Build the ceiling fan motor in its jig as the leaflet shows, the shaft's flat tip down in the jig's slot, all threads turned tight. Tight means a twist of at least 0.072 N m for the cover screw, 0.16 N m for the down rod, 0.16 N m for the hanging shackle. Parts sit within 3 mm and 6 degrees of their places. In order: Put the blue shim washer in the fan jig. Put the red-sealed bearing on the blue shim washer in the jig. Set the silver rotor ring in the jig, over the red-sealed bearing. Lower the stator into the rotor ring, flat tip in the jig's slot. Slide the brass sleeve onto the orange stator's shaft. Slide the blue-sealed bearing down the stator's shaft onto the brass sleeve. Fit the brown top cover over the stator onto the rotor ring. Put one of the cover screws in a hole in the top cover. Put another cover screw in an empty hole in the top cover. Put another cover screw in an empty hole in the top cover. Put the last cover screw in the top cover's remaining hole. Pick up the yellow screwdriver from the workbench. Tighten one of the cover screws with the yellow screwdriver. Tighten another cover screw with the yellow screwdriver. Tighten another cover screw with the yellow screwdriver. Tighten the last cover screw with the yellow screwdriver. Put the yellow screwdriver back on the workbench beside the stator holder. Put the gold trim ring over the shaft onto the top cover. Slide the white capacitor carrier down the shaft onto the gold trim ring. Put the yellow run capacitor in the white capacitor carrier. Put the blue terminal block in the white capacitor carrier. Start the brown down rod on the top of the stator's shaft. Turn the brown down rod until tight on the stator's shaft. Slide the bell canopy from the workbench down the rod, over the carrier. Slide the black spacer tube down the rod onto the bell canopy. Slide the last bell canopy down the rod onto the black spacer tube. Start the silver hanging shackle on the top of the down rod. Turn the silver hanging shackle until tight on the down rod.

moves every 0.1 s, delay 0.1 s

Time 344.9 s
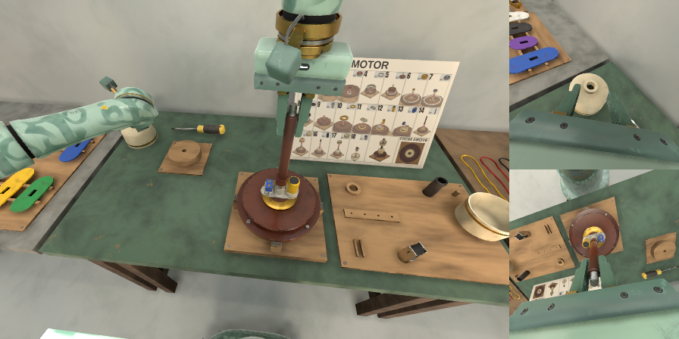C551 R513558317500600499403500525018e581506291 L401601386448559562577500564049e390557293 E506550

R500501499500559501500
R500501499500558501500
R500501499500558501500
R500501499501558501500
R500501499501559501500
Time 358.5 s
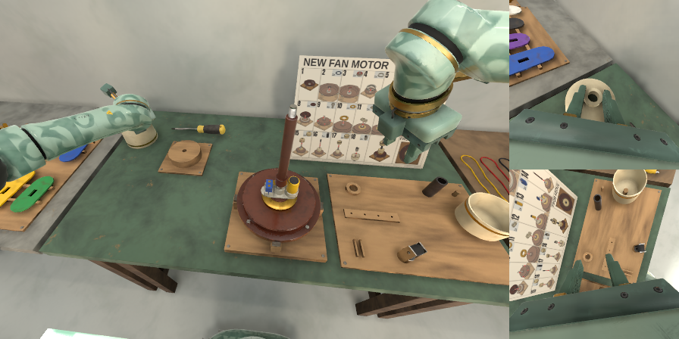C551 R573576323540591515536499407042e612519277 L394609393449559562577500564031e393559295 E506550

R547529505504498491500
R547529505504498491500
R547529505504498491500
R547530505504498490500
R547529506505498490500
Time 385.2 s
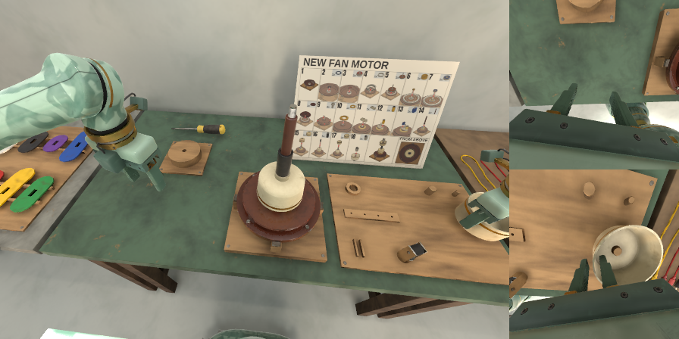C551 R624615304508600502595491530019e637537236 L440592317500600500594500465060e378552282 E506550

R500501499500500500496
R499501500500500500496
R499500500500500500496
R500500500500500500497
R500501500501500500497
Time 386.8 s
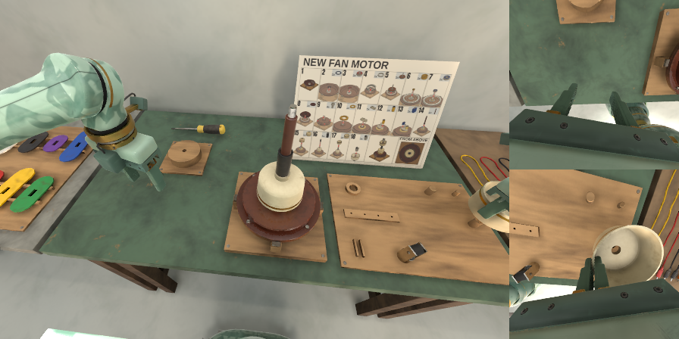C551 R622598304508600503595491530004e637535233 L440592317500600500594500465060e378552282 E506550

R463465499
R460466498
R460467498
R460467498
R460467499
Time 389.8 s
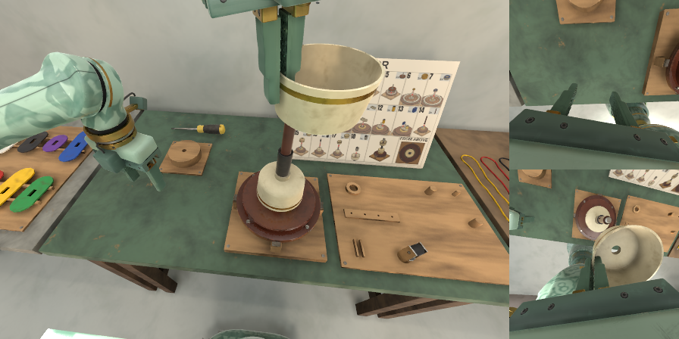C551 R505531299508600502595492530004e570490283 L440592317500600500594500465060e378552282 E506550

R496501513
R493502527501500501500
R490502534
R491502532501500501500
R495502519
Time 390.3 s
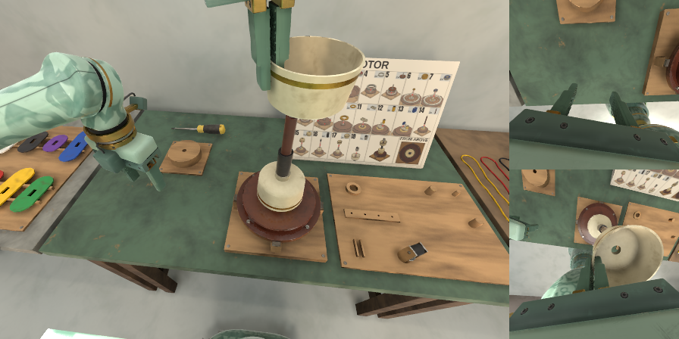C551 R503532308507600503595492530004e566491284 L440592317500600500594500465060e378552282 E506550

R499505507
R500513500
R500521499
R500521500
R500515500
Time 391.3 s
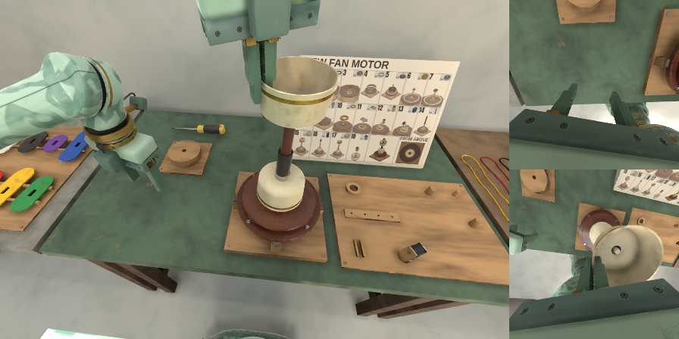C551 R501540314507600503595493530004e565496288 L440592317500600500594500465060e378552282 E506550

R500531499
R501538500
R500536501
R500529500
R500520499
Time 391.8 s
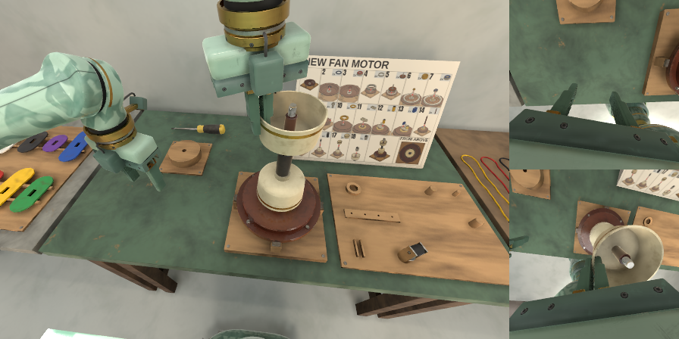C551 R501556314507600503595493530004e567503292 L440592317500600500594500465060e378552282 E506550

R501510499
R500504500
hold
hold
R501503500500500501516
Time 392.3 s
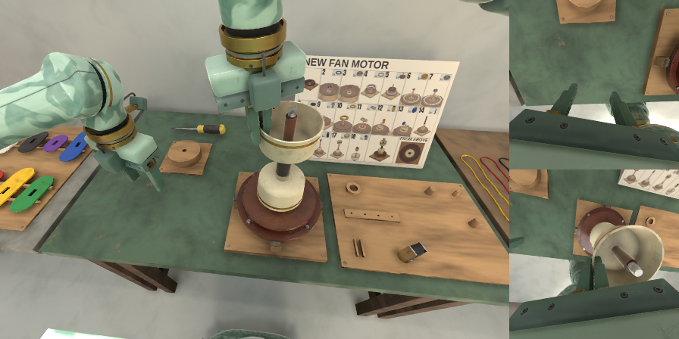C551 R501559314507600503595492530004e567506294 L440592317500600500594500465060e378552282 E506550

hold
hold
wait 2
R500500499
hold
hold
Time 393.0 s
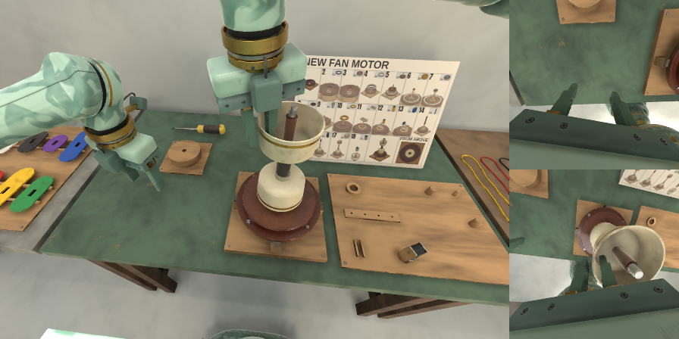C551 R501559314506600503595493530020e568506294 L440592317500600500594500465060e378552282 E506550

R500487499
R500473499500499500500
R499459499500494500500
R503454498500489500504
R518464493500486500500
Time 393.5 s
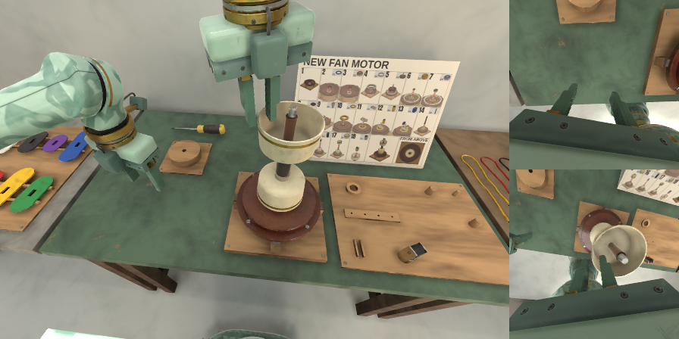C551 R502544314506600504592493537020e567497289 L440592317500600500594500465060e378552282 E506550

R535480488500484501507
R547493485499483501500
R552498484499482500500
R552501483499482500500
R552502483499483500505
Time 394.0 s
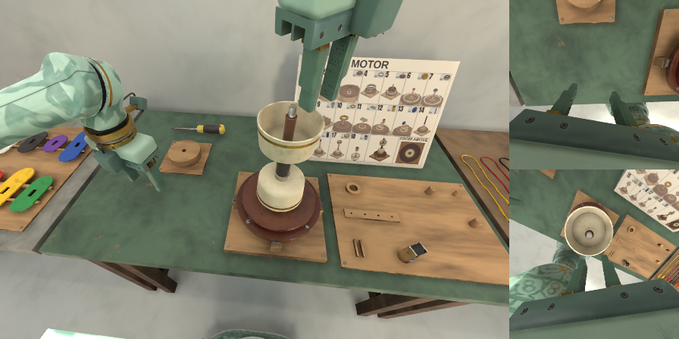C551 R521538307503600505579494561027e584495282 L440592317500600500594500465060e378552282 E506550

R552502483499483500500
R553501483499483499500
R553501483499482499500
R552503483499482499505
R551509483499483499500
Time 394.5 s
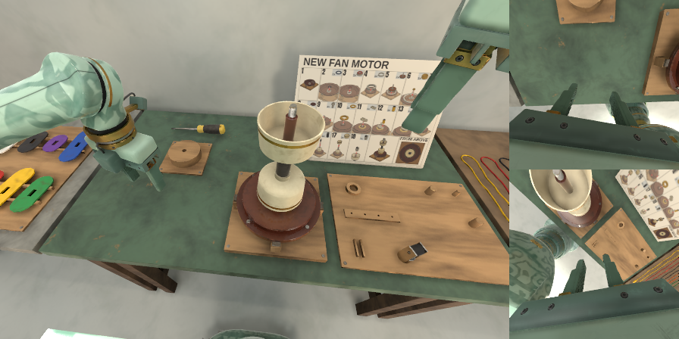C551 R551539298501600504553496585037e614500264 L440592317500600500594500465060e378552282 E506550

R549516484499483500500
R543527486498483500500
R536538489499483499505
R526547492499482499500
R519551494499482499500
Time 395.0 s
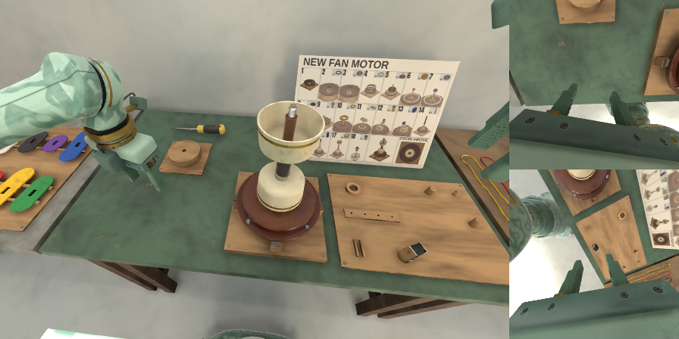C551 R570551292500600503528497596042e627511251 L440592317500600500594500465060e378552282 E506550

R515553495499483499500
R514554495499483499500
R513554495499483499500
R513553495499483499500
R513553496500483500500
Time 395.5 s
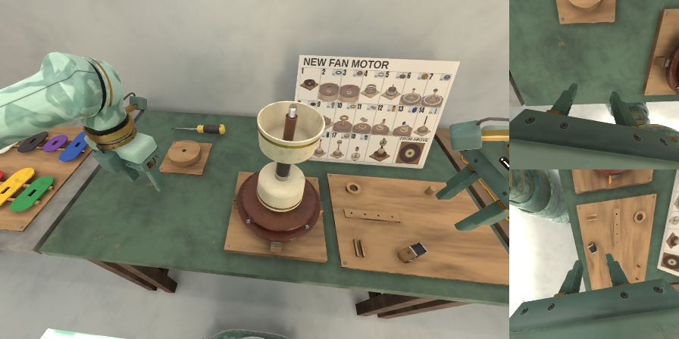C551 R578578290500600501496499600042e634526244 L440592317500600500594500465060e378552282 E506550

R513553496500483500500
R514553496500483499500
R513549496499484499500e502510495
R508532497500490499500
R503512499500496500500
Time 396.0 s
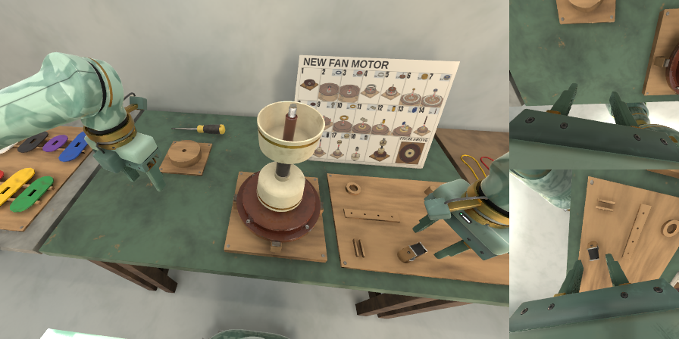C551 R585605288500600499467501594042e636535239 L440592317500600500594500465060e378552282 E506550

hold
hold
R498511499500504500500
R497522498500506500500
R498527499500505500500
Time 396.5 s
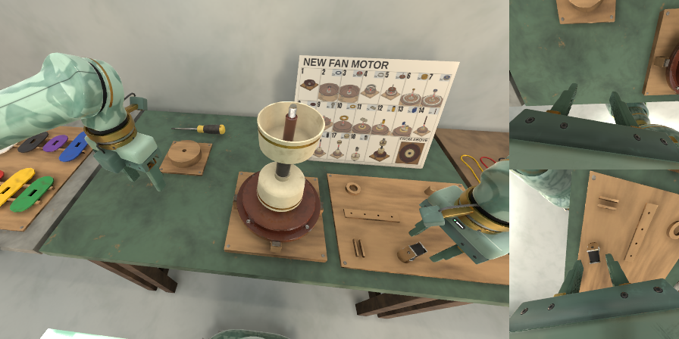C551 R584610287500600499470500595042e636537240 L440592317500600500594500465060e378552282 E506550

R499525500
R500516500
hold
hold
R500500499501500500460
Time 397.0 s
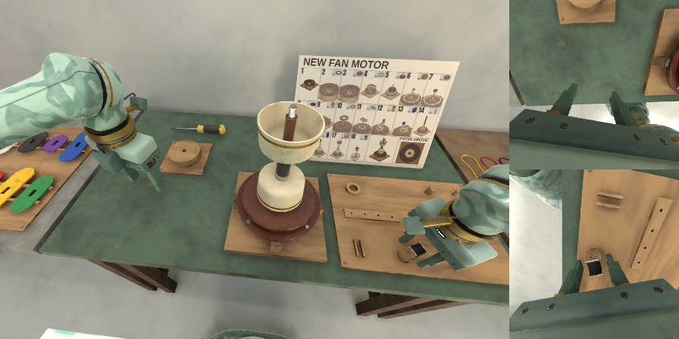C551 R584616287500600499472500596042e635538242 L440592317500600500594500465060e378552282 E506550

R500501499501500500460
R500501500500500500475
hold
hold
hold
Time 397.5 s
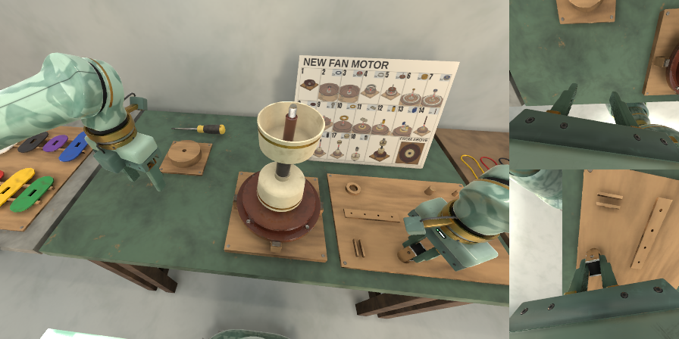C551 R584616287500600500472500596021e635538242 L440592317500600500594500465060e378552282 E506550

R497482501500501500500
R493464503500503500500
R484454506500505500500
R476454509500505500500
R472455512500505500500
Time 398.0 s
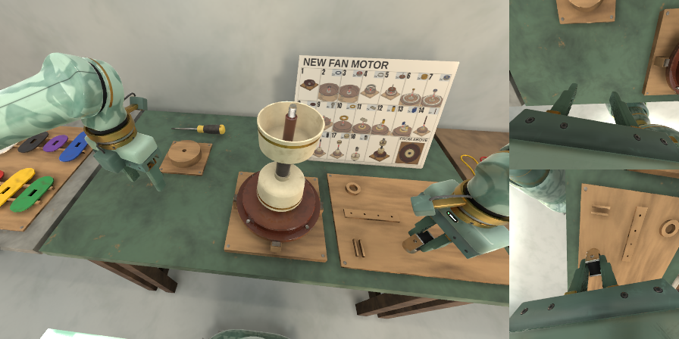C551 R578599290500600500477500597021e634533246 L440592317500600500594500465060e378552282 E506550

R471456513500505500500e487474528 Le500500500
R471457512500505500500e484473529
R471457512500505500500e483471526
R471457512500506501500
R472457512500506501500
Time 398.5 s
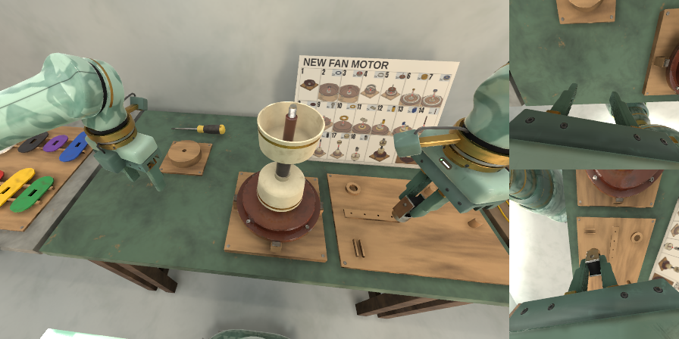C551 R563576297500600500487500599021e626519260 L440592317500600500594500465060e378552282 E506550

R472457512500505500500
R471457512500505500500
R471457513501505500500
R471457513501505501500
R469459513500505501500
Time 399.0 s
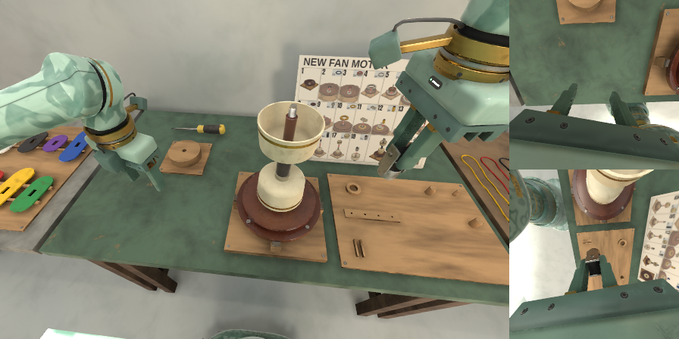C551 R550555303500600500495500600021e615508268 L440592317500600500594500465060e378552282 E506550

R466462514500505500500
R462467517500505500500
R459472518501505500500
R457478519501505500500
R457483519501505500500
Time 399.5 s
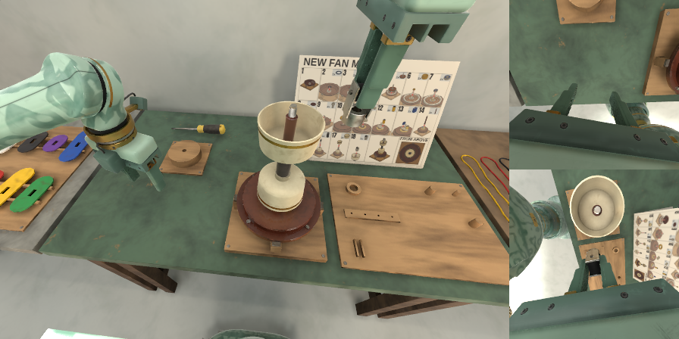C551 R531537311500600500504500600021e596496277 L440592317500600500594500465060e378552282 E506550

R469491513501504501500
R484497507501502501500
R497500502
hold
hold
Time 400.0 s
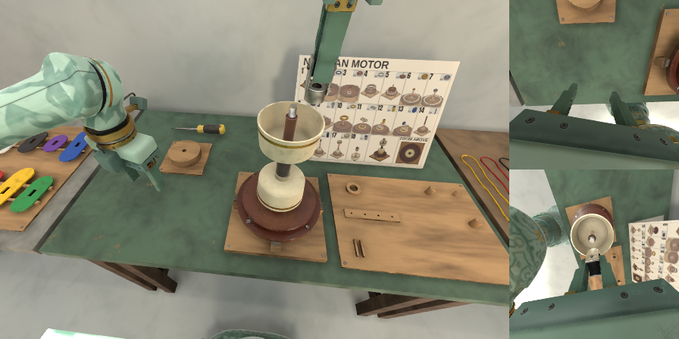C551 R520533316500600500509500600021e582493282 L440592317500600500594500465060e378552282 E506550

hold
R487502502
R476503503
R479504502500500499500
R491505501
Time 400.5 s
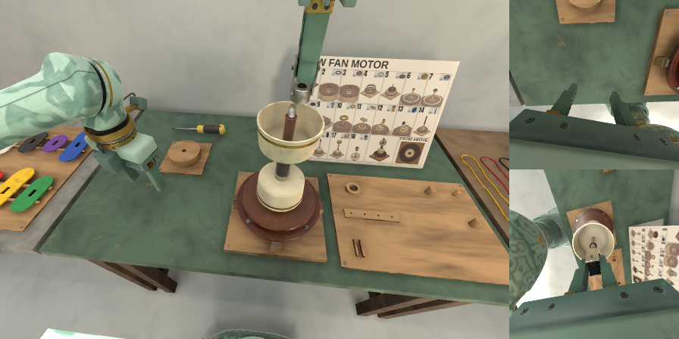C551 R514534317500600500509500600021e578493283 L440592317500600500594500465060e378552282 E506550

R500508500
R502512499
R501514499
R500513499
R500508499
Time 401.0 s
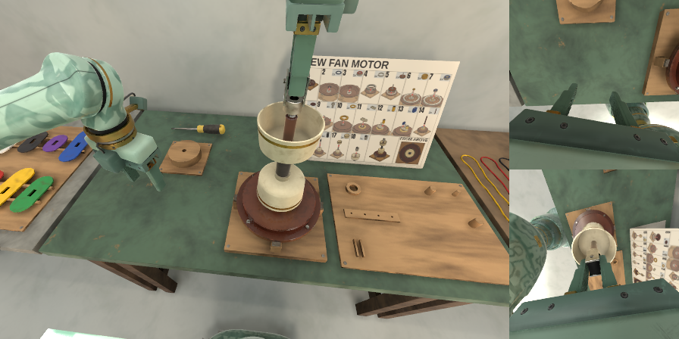C551 R513539317501600500509500600021e577495285 L440592317500600500594500465060e378552282 E506550

hold
R500504500
R500504500
R500504500500503500500
R500504500500521500500
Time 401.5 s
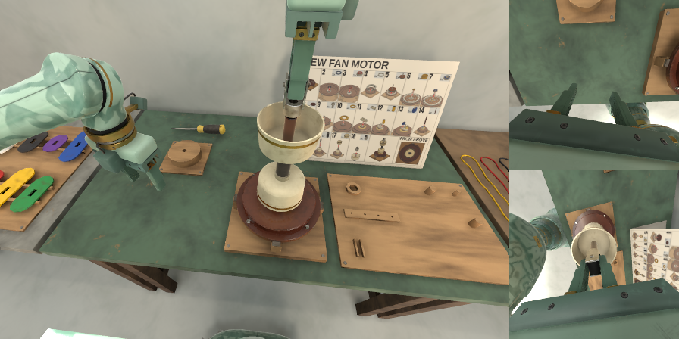C551 R513540317500600500510500600021e577496286 L440592317500600500594500465060e378552282 E506550

R500504500499541500500
R500504500499552501500
R500504499500554501500
R500504499500555501500
R500504500500555501500
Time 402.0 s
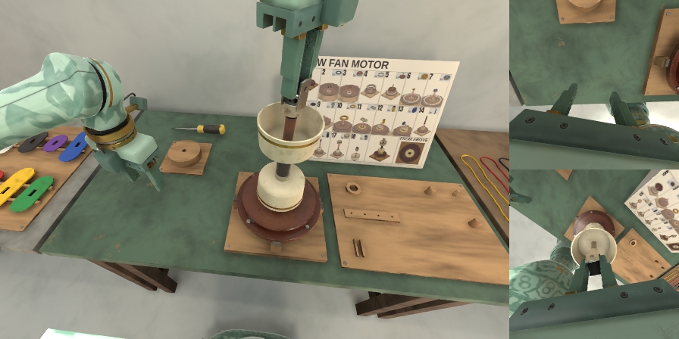C551 R513540317500600500576500565021e577496286 L440592317500600500594500465060e378552282 E506550

R500504500499554501500
R500504500500554501500
R500504499500555501500
R500504500500555501500
R499504500500554501500
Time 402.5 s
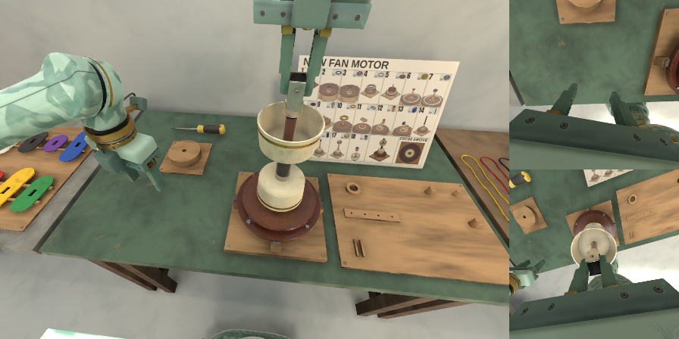C551 R513540317500600500597500474021e577498287 L440592317500600500594500465060e378552282 E506550

R499504500500554501500
R499504500500554501500
R500504500500555502500
R500504500500555501500
R500504499500554501500
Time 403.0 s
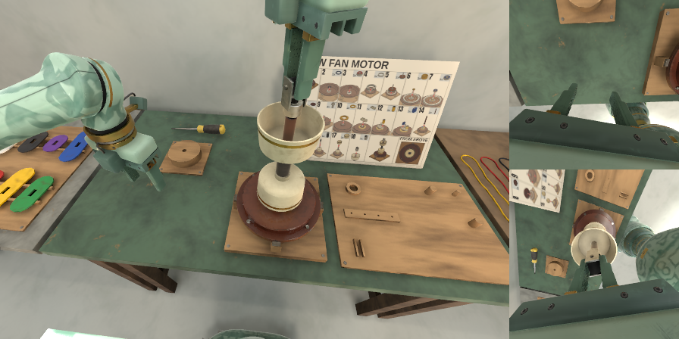C551 R513540317500600500533500406021e578499288 L440592317500600500594500465060e378552282 E506550

R500504499500554501500
R500504500500554501500
R500504500500555501500
R499504500500551501500
R499504500500533501500
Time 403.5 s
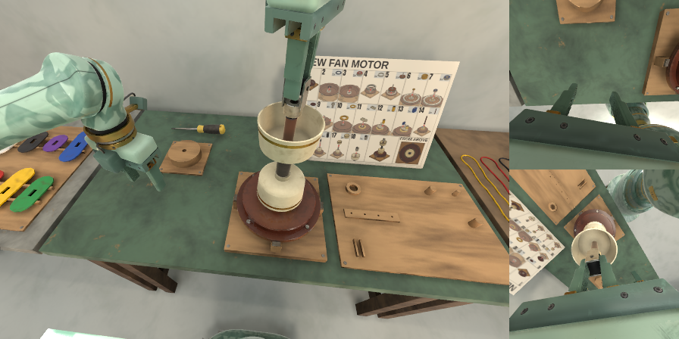C551 R513540317500600500442500419021e578502289 L440592317500600500594500465060e378552282 E506550

hold
R500504500500503501500
hold
hold
R499504500500500501531
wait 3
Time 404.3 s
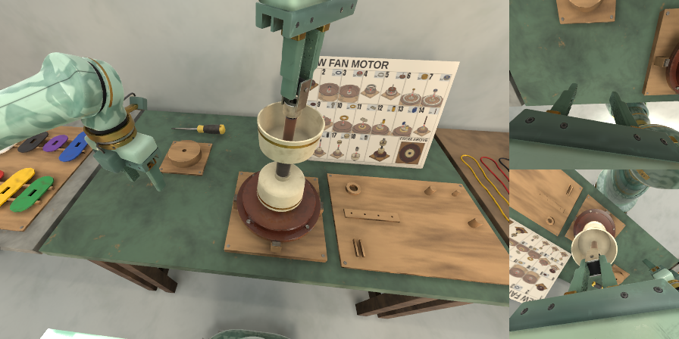C551 R513540317500600500427500432021e578503290 L440592317500600500594500465060e378552282 E506550

hold
hold
hold
R500501499
R500501498500496500500
R500501499500478500500
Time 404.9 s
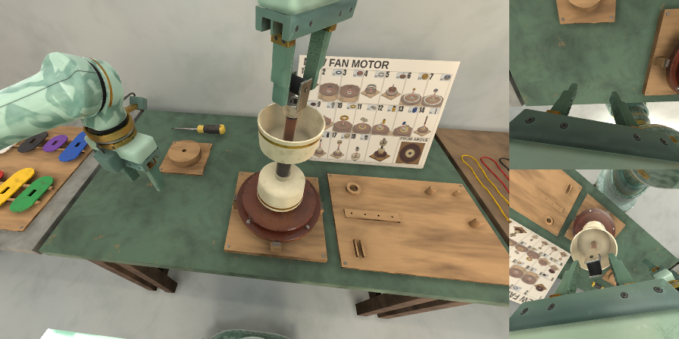C551 R513541317500600500427500432052e578503290 L440592317500600500594500465060e378552282 E506550

R500501500500459500500
R500501500501448499500
R500500499501446499500
R500501499500445499500
R500501500500445500500
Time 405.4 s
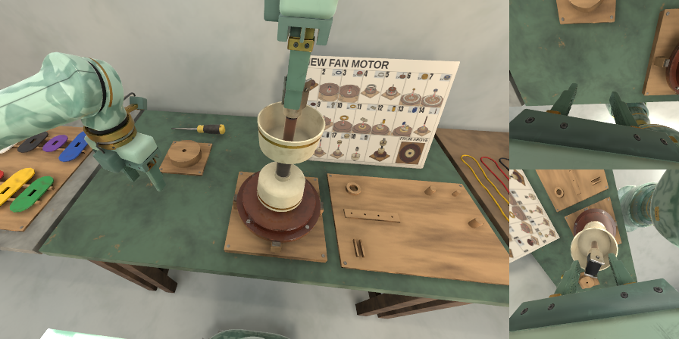C551 R513541317500600500487500401052e578501289 L440592317500600500594500465060e378552282 E506550

R501501500500446500500
R501501499500446500500
R500500499500445499500
R500501499500445499500
R500501499500446500500
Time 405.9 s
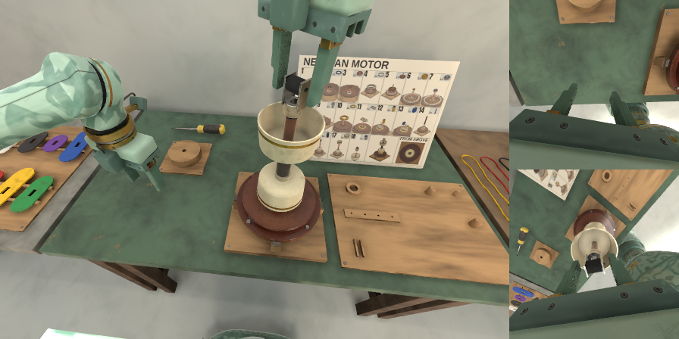C551 R513541317500600499575500434052e578499287 L440592317500600500594500465060e378552282 E506550

R500501499500446500500
R500501500501445500500
R500501500501445500500
R500501499500446499500
R500500499500449499500
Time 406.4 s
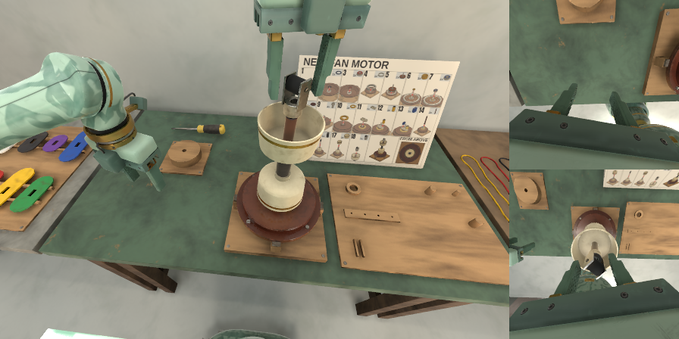C551 R513541317500600500597500526052e578497286 L440592317500600500594500465060e378552282 E506550

R500501499500467500500
R500501500500487500500
hold
R500501499500500500460
R500501499500501500460
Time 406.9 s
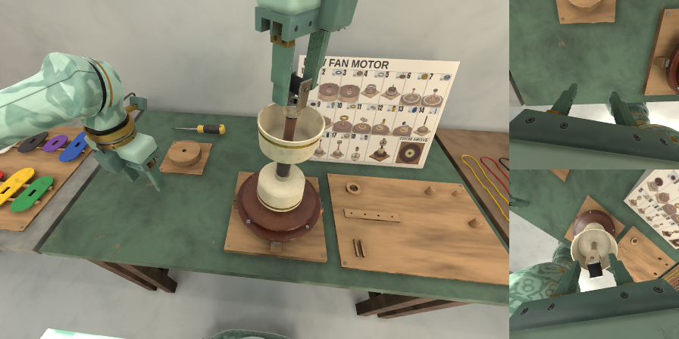C551 R513541317500600499573500568052e577496286 L440592317500600500594500465060e378552282 E506550

R500501499500501500469
hold
R500501499500503500500
R500501499500522500500
R500501499500542500500
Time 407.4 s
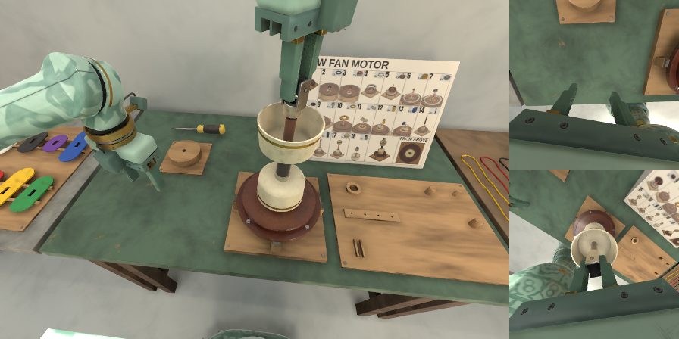C551 R513541317500600499574500567021e577496286 L440592317500600500594500465060e378552282 E506550

R500501499500553501500e502505503
R500501499500555501500
R500501499500555501500
R500501499500555501500
R500501500500555501500
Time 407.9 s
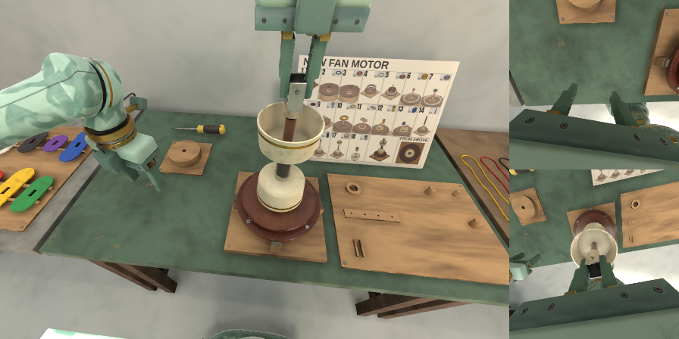C551 R513541317500600500599500485021e578498287 L440592317500600500594500465060e378552282 E506550

R500501500500555501500
R499501500500555501500
R499501499501555501500
R499501499501556501500
R500501500501556501500
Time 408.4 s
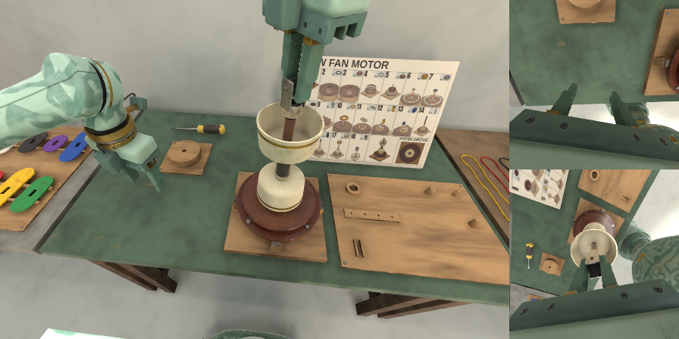C551 R513541317500600500542499409021e578500288 L440592317500600500594500465060e378552282 E506550

R500501500500555501500
R500501500501555501500e501509505
R500501499501555501500
R500501500501552501500
R500501500501533501500
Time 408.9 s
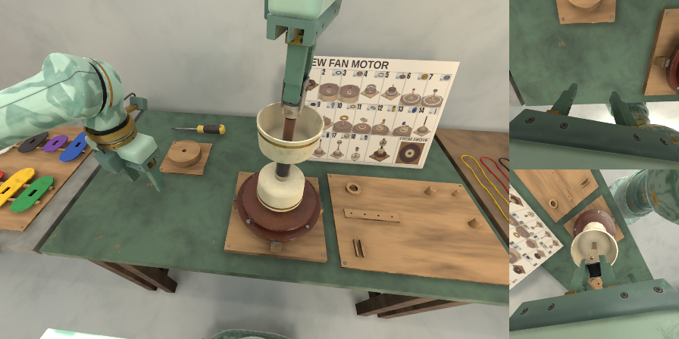C551 R513541317501600500447500415021e578503290 L440592317500600500594500465060e378552282 E506550

R499501500500513501500
hold
hold
R500501499501500501531
hold
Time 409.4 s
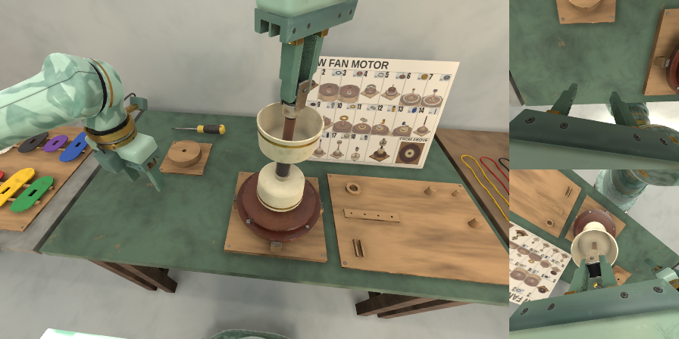C551 R513541317501600500424500435021e578504291 L440592317500600500594500465060e378552282 E506550

hold
hold
R500500500500496500500
R500500500500478500500
R500501499500459500500
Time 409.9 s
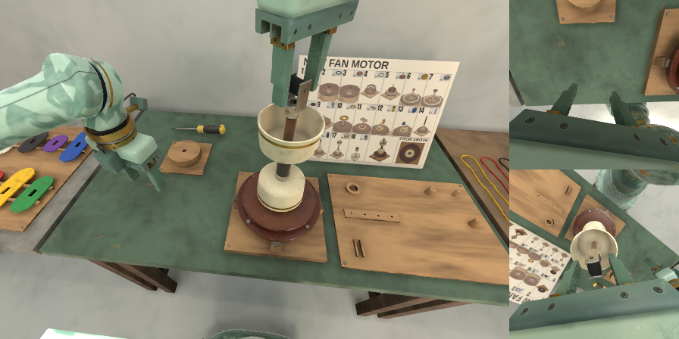C551 R513541317500600501428500431052e578504290 L440592317500600500594500465060e378552282 E506550

R500501499500448499500
R500501499500446499500
R500500500500445500500
R500501499500445500500
R500501499500445500500
